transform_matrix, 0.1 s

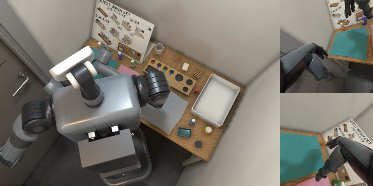R 508 -46 162, -1 0 -100, 100 0 -1, 96, tips 17 -13 122, 29 106 123, 6 107 125, -18 107 121. L 392 198 169, -1 0 -100, -100 5 1, 64, tips 17 -7 124, 27 -87 125, 6 -87 125, -16 -88 121. Base. Camera -235 -79 1408, 35 -9 -93, -26 -97 0
right matrix: 0.000 1.000 -0.007 0.508 1.000 0.000 -0.001 -0.046 -0.001 -0.007 -1.000 0.162; gripper: 0.096; thumb: 0.017 -0.013 0.122; index: 0.029 0.106 0.123; middle: 0.006 0.107 0.125; ring: -0.018 0.107 0.121
left matrix: -0.053 -0.999 -0.015 0.392 -0.999 0.053 0.004 0.198 -0.003 0.015 -1.000 0.169; gripper: 0.064; thumb: 0.017 -0.007 0.124; index: 0.027 -0.087 0.125; middle: 0.006 -0.087 0.125; ring: -0.016 -0.088 0.121
base: 0.000 0.000 0.000

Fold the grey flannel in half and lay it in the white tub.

right matrix: 0.000 1.000 0.000 0.503 1.000 0.000 -0.001 -0.046 -0.001 0.000 -1.000 0.165
left matrix: -0.053 -0.999 -0.008 0.387 -0.999 0.053 0.004 0.198 -0.004 0.009 -1.000 0.171; gripper: 0.065; thumb: 0.017 -0.006 0.124; index: 0.027 -0.088 0.125; ring: -0.017 -0.088 0.121
base: 0.000 0.000 -0.007
